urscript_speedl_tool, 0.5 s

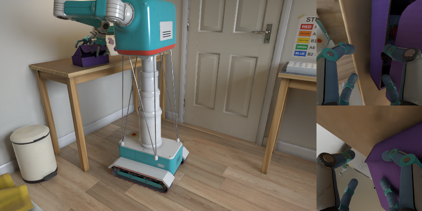R -592 235 1678, -49 64 -59, 72 -7 -69, 64, tips 0 -40 123, 37 0 123, 0 37 123, -40 0 124. L -429 237 1568, -31 92 25, -95 -29 -13, 66, tips 0 40 123, 40 0 123, 0 -40 123, -44 0 123. Base. Camera 1133, 0 38 92, 100 0 0

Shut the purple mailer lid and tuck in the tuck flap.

speedl(in_tool([-0.002, -0.006, -0.002, 0.00, 0.00, 0.07]), a=5) # right
rq_move(115) # right
set_thumb([0.000, 0.000, 0.000]) # right
set_index([0.007, 0.000, 0.000]) # right
set_middle([0.000, 0.005, 0.001]) # right
set_ring([0.000, 0.000, 0.000]) # right
speedl(in_tool([-0.033, 0.032, -0.148, 0.21, 0.22, 0.00]), a=5) # left
rq_move(120) # left
set_thumb([0.000, 0.000, 0.000]) # left
set_index([0.000, 0.000, 0.000]) # left
set_middle([0.000, 0.000, 0.000]) # left
set_ring([0.009, 0.000, -0.001]) # left
set_base([0.000, 0.000, 0.000])
